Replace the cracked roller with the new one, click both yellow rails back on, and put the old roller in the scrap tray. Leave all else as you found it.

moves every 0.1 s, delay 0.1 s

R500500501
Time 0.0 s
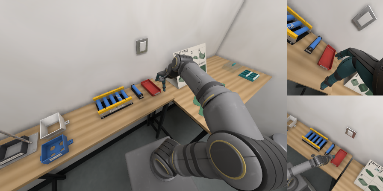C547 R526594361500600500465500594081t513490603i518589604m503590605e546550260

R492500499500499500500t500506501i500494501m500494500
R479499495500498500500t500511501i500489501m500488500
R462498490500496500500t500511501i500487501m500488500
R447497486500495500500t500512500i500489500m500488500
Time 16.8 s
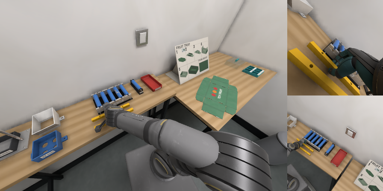C547 R450616325487597520447476581015t514527603i518555605m505555605e535549256

R501502501t499486501i500501500m499502500
R501496501t499487501i500498500
R501484501t499488502m500499500
R501468502500501500500t499489502
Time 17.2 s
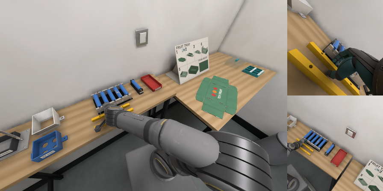C547 R450615325487597520447476581031t513517604i518561605m504561605e535549256

R501451504500504501500t500499501
R502450509499509501500t500506500
R502460514498516502500t500507500
R503475518498521503500
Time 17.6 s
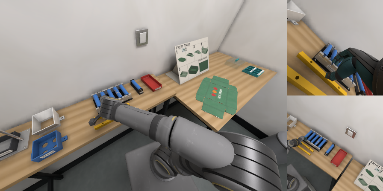C547 R450601326487597521452476584034t512514605i518560605m504561605e538549256

R503487520498524504500
R503494521498525504500
R503498521498526503500
R503500522498526503500
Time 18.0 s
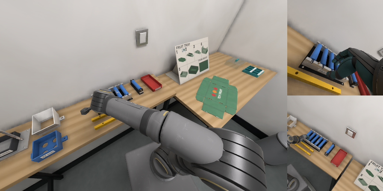C547 R451597332489597521476477594030t512517605i518560605m504561605e533548258

R504500522498526503500
R504500522498525504500
R504500521498525504500
R503500521498525504500
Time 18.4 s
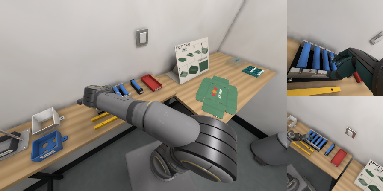C547 R452597339491597521504479598030t512517605i518560605m504561605e526547264

R503500521499526503500
R503500522499526503500
R504500522498526503500
R504500522498525504500
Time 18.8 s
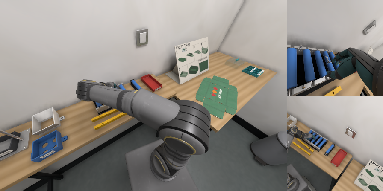C547 R453597346494597522533481593030t512517605i518560605m504561605e520547273

R504500521498525504500
R504500521498525504500
R503500521498526504500
R503501521498526503500
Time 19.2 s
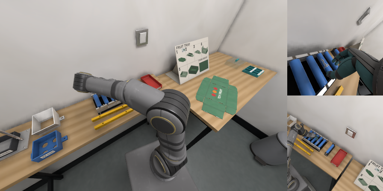C547 R454597352495598521558486580030t512517605i518560605m504561605e514548282

R503502522498526503500
R504505520498523503500
R503509517499520503500
R503510512499514502500
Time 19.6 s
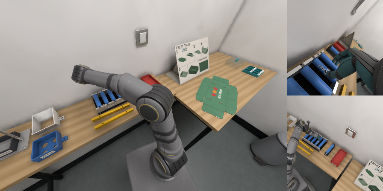C547 R455598358497598519578490562030t512517605i518560605m504561605e507553292

R502507508500509501500
hold
hold
R500500500500500500500
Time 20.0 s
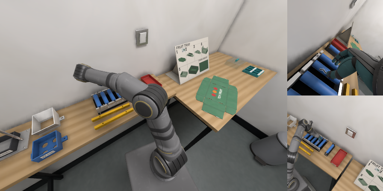C547 R456600361498598519584491553030t512517605i518560605m504561605e504555296

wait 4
R501499500
hold
hold
R501511500
R501523500
R501529501
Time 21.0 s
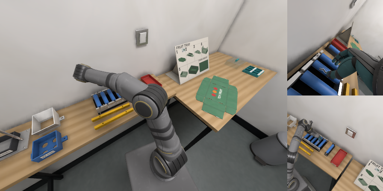C547 R456600361498598519584491553030t512517605i518560605m504561605e504555296

R501527501
R501518501
hold
hold
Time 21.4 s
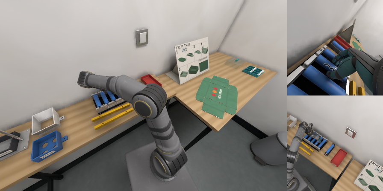C547 R456609361498598519584491553030t512517605i518560605m504561605e504556297

Rt500500499
R500500500
Rt500500499
hold
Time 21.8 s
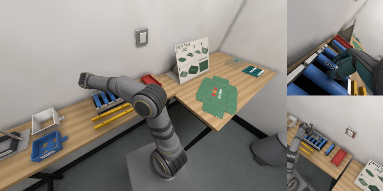C547 R456610361498598519584491553029t512518604i518560605m504560605e504556297

hold
hold
Rt500502501i500496500m500496500
Rt500503501i500495500m500495500
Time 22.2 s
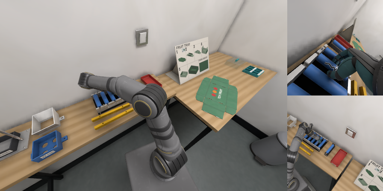C547 R456610361498598519584491553029t513519604i518560605m504560605e504556297

Rt500503501i500495500m500495500
Rt500505500i500500499m500500499
Rt500505500i500501500
Rt500505500
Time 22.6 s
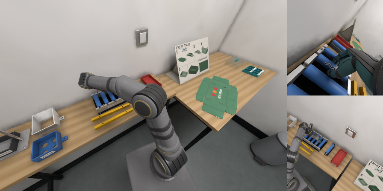C547 R456610361498598519584491553023t513522605i518557606m504558606e504556297

Rt500504498i500495499m500496499
Rt501509497i500490498m500493499
Rt501514495i499486496m500492498
hold
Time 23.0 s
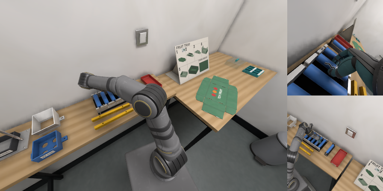C547 R456610361498598519584491553021t513524604i518557605m504558605e504556297

R500497500t501515495i499489497
R500489500
R502479501
R508468504
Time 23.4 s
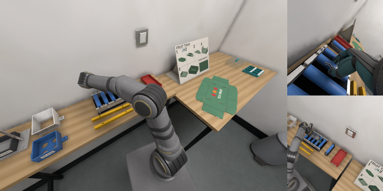C547 R456608361498598519584491553019t512525604i517557605m504557605e504556297

R518464510
R534471520
R547483528
R557493533
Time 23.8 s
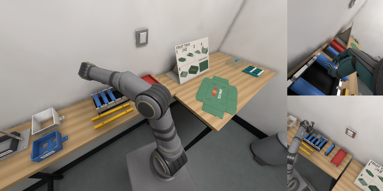C547 R462598364498598519584491554019t512524604i517556605m504557605e506554295

R561498535
R562499535
R562499535
R562500535
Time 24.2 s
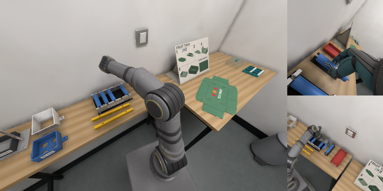C547 R481598375498598519584491554019t512524604i517556605m503557605e513551293

R562500535
R562500536
R558502533
R546510527
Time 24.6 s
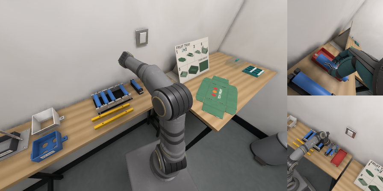C547 R500598387498598519584492554019t512524604i517556605m503557605e518550292

R532516518
R518515510
hold
hold
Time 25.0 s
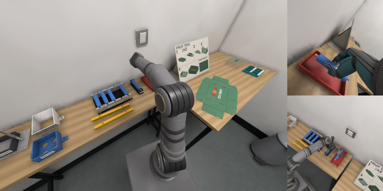C547 R510602392498598519584491554019t512524604i517556605m503557605e520551295

hold
hold
R501513500500499501500
R502525500
R503532500
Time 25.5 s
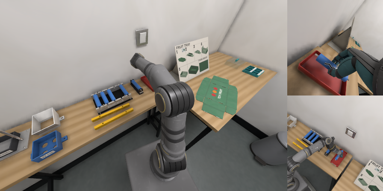C547 R511603393498598519584491554019t512524604i517556605m503557605e520551295

R502530500
R501520500
R500511500
hold
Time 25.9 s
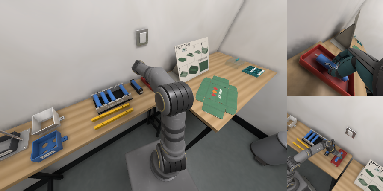C547 R511612392497598519584492554019t512524604i517556605m503557605e520551296

hold
hold
Rt501511497i500492498m500496499
Rt500504499i500497499m500498499
Rt500499500i500501500m500501500
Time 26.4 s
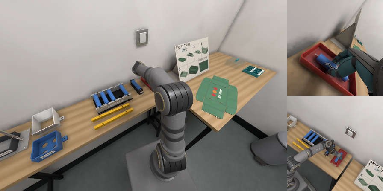C547 R511613392497598519584492554020t512524604i517556605m503557605e520551296

Rt500499500
Rt500499500i500502500m500502500
Rt500498500i500503500m500503500
Rt500497500i500503500m500503500
Rt500497500
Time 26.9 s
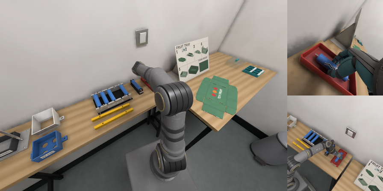C547 R511613392497598519584492554025t512522604i517559605m503559605e520551296

Rt500497500
hold
R500498501m500499500
R500489501
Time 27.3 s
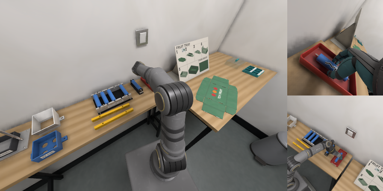C547 R511613392497598519584492554029t512519604i517561605m503561605e520551296

R499478500
R496462498
R489453495
R473458488500501500500m500501500
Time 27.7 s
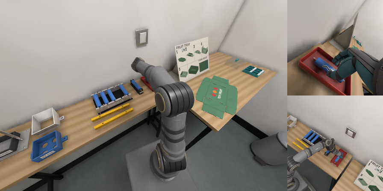C547 R511606392497598519584492554030t512518604i517561605m503560605e520551295

R457472480
R445487474500502499500
R442497472500502499500
R451507476
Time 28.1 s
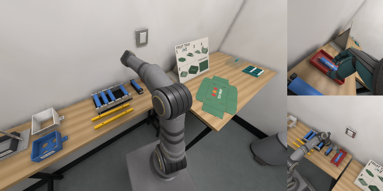C547 R497597386498598519584491553030t512518604i517561605m503561605e518551293

R463514482
R479514490
hold
hold
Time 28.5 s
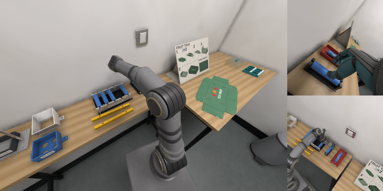C547 R486600380498598520585491552030t512518604i517561605m503561605e514551294

hold
R500500500
hold
R500505500
R501516500500499501500
R501524501
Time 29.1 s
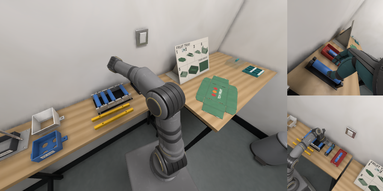C547 R485601380498598519585491552030t512518604i517561605m503561605e514551294

R501525501
R501519501500499500500
R500511500
hold
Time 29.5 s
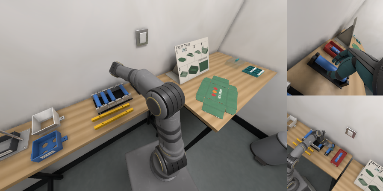C547 R485608380497598519584492553030t512518604i517561605m503561605e514552294

hold
hold
hold
Rt501505500i500495500m500495500
hold
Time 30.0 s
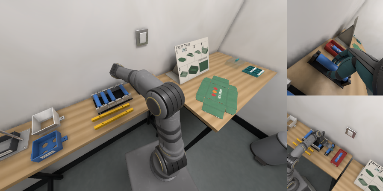C547 R485610380498598519584492553030t512518604i517561605m503561605e514552294

Ri500495500m500495500
Rt500504500i500499500m501500500
Rt500502500i500498500m500499500
Rt501508498i500494498m500497499
Rt501513496i500490497m500494498
Rt501515496i500489497m500494498
R501495500t501515496i500489497m500493498
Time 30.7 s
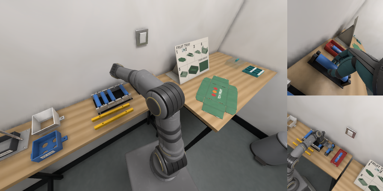C547 R485610380498598519584492553020t513524604i518556605m504557605e514552294

R501485501
R495474497
R485466490t501515495
R470469480
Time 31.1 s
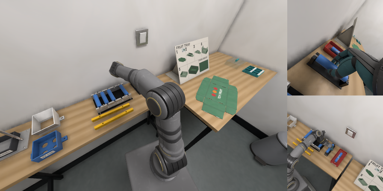C547 R485606380497598520584491553019t513524604i518555605m503556605e514551294

R455478470e490503502
R444489464
R439496460
R444504463
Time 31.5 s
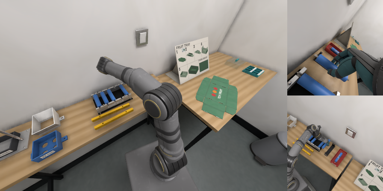C547 R473598372498598520584491553019t513524604i518555605m503556605e511552294

R456515471
R472519481
R486515490
hold
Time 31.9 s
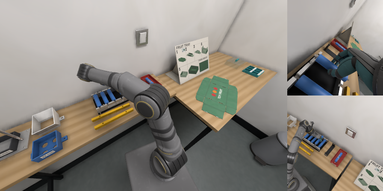C547 R458601362498598520584491553019t513524604i518555605m503556605e505555296

hold
hold
hold
R501507502499501500500
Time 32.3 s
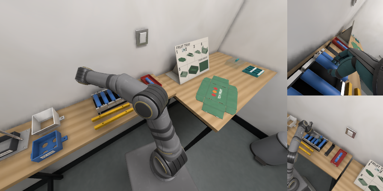C547 R456603361498598520584491553019t513524604i518555605m503556605e504555296

R501513502499502500500
R501518502
R501518501
hold
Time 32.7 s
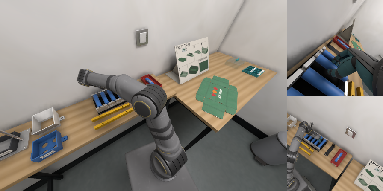C547 R456607361498598519585492552019t513524604i518555605m503556605e504556297

R501507500
hold
hold
hold
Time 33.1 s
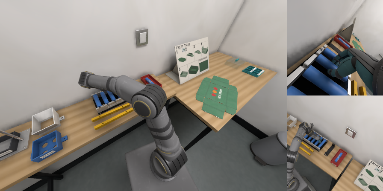C547 R456609361498598519585492552019t513524604i518555605m503556605e503556297

Rt502512497i499493498m500496499
Rt501504499i500497499m500499499
Rt500499500i500501500m500501500
Rt500499500i500501500m500501500
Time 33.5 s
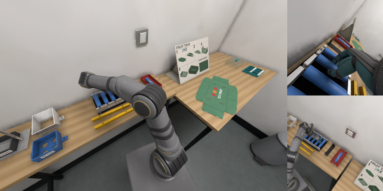C547 R456609361498598519585492552021t513523604i518556605m503557605e503556297

Rt500498500i500502500m500502500
Rt500498500i500502500m500502500
Rt500498500i500502500m500503500
hold
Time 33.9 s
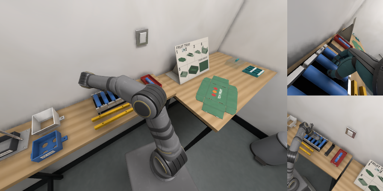C547 R456610361498598519585492552025t513521604i518558605m503559605e503556297

R501498501
R501488501m500503500
R501477500500499500500
R500467496501494499500t500499500m500501500
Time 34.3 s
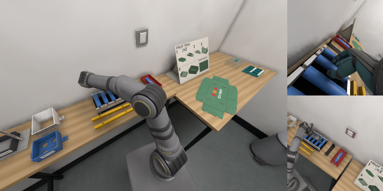C547 R456608361498598519585492552028t513520604i518559605m503561605e503556297

R499464490501488498500m500498500
R498470485502482497500
R498480482502478497500
R498490481503476496500i500501500
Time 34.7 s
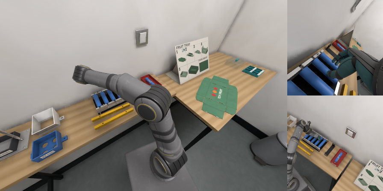C547 R456598358498598520577489563028t513519604i518559605m503560605e506553293

R498495480503476496500
R498498480503476496500
R498499480502476496500
R498500480502476496500
